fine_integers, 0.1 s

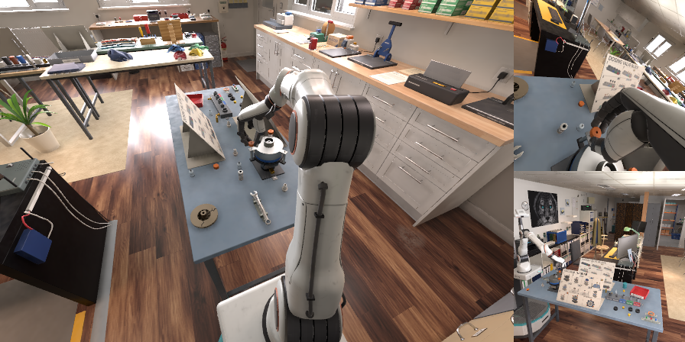R 663 -112 181, 1 -1 -100, 76 64 0, 17, tips 21 46 176, 34 84 178, 9 83 178, -15 61 79, -31 60 72. Base. Head -22 45. Camera 17 125 689, 66 -27 -71, -37 -93 0
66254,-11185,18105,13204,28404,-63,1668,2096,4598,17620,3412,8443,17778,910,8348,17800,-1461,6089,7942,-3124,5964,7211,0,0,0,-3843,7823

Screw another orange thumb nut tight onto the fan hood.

66138,-11059,17841,13119,28549,-74,200,2297,6263,17116,3228,7540,17468,856,7621,17528,-1492,6101,7959,-3063,5958,7218,6,4,1,-3843,7823
